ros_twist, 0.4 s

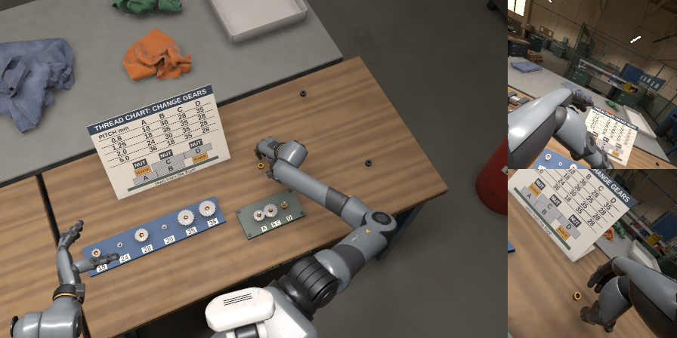R 509 -521 955, 1 -2 -100, 99 -12 2, 36, tips 17 20 123, 26 73 124, 6 73 125, -13 40 67. L 486 83 1364, 15 -88 -46, -99 -15 -4, 96, tips 17 13 122, 29 -106 124, 6 -107 125, -18 -107 121. Base. Camera -73 108 2581, 32 -32 -89, -69 -72 0

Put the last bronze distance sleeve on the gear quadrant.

right_twist: {linear: {x: 0.037, y: -0.017, z: -0.010}, angular: {x: 0.03, y: 0.05, z: 0.02}}
right_gripper: {position: 0.036}
right_thumb: {thumb_x: 0.000, thumb_y: 0.000, thumb_z: 0.000}
right_index: {index_x: 0.000, index_y: 0.000, index_z: 0.000}
right_middle: {middle_x: 0.000, middle_y: 0.000, middle_z: 0.000}
right_ring: {ring_x: 0.000, ring_y: 0.000, ring_z: 0.000}
left_twist: {linear: {x: 0.000, y: 0.000, z: 0.000}, angular: {x: 0.00, y: 0.00, z: 0.00}}
left_gripper: {position: 0.096}
left_thumb: {thumb_x: 0.000, thumb_y: 0.000, thumb_z: 0.000}
left_index: {index_x: 0.000, index_y: 0.000, index_z: 0.000}
left_middle: {middle_x: 0.000, middle_y: 0.000, middle_z: 0.000}
left_ring: {ring_x: 0.000, ring_y: 0.000, ring_z: 0.000}
cmd_vel: {linear: {x: 0.000, y: 0.000}, angular: {z: 0.000}}
